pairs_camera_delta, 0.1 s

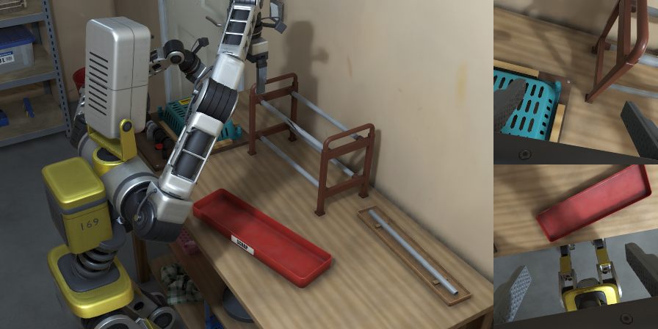R 4 -216 1578, 0 82 57, 53 48 -70, 105. L -96 -266 2053, 61 39 69, 52 47 -72, 106. Base. Camera 1200, 0 -83 -56

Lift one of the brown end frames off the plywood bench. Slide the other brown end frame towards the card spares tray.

R: position x=+30 y=+14 z=+20 rotation rx=+1.8 ry=+1.6 rz=-2.3 grip=-7 | L: position x=+15 y=-7 z=-6 rotation rx=-1.3 ry=-0.9 rz=+1.4 grip=-7 | base forward=+0 left=+0 turn_left=+0.0
